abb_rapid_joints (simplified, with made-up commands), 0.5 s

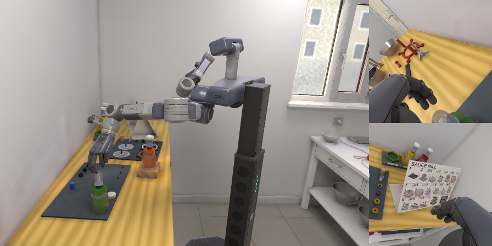R joints -36 103 47 110 -80 -115 -67, 416 -264 402, 0 0 -100, 100 0 0, 96, tips 15 -12 123, 21 106 124, 4 106 125, -13 107 122, -28 104 102. L joints 95 104 -101 91 67 -86 103, 318 628 203, 0 0 -100, 25 -97 0, 43, tips 15 -17 124, 24 -75 125, 6 -76 125, -10 -41 63, -22 -40 57. Torso joints 638. Base. Camera -497 1353 739, 48 -83 -30, -85 -52 6
T_ROB_R: MoveAbsJ [-36.1,103.2,46.9,109.6,-79.9,-115.2,-67.3], v10, fine, tool0;
T_ROB_R: g_MoveTo 96.0;
T_ROB_R: Set_thumb [15.0,-12.1,123.1];
T_ROB_R: Set_index [21.1,105.7,124.2];
T_ROB_R: Set_middle [4.0,106.3,125.3];
T_ROB_R: Set_ring [-12.5,106.7,121.6];
T_ROB_R: Set_little [-28.1,104.4,102.2];
T_ROB_L: MoveAbsJ [94.9,103.7,-101.1,91.1,66.8,-85.9,103.4], v10, fine, tool0;
T_ROB_L: g_MoveTo 43.0;
T_ROB_L: Set_thumb [14.8,-17.5,124.2];
T_ROB_L: Set_index [24.3,-75.1,125.0];
T_ROB_L: Set_middle [6.1,-75.8,124.7];
T_ROB_L: Set_ring [-10.0,-41.2,62.7];
T_ROB_L: Set_little [-21.7,-40.0,56.7];
Set_torso [637.8];
Set_base [0.0,0.0,0.0];

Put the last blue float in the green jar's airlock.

T_ROB_R: MoveAbsJ [-36.1,103.1,47.0,109.5,-79.9,-115.2,-67.2], v10, fine, tool0;
T_ROB_R: Set_thumb [14.9,-12.0,123.1];
T_ROB_L: MoveAbsJ [92.3,103.7,-100.1,89.3,67.2,-87.1,102.9], v30, fine, tool0;
T_ROB_L: g_MoveTo 34.3;
T_ROB_L: Set_thumb [14.8,-21.9,124.2];
T_ROB_L: Set_index [24.0,-71.4,125.0];
T_ROB_L: Set_middle [6.1,-72.4,124.7];
T_ROB_L: Set_ring [-10.0,-40.1,66.4];
T_ROB_L: Set_little [-20.8,-38.6,59.2];
Set_base [0.0,-0.1,0.0];
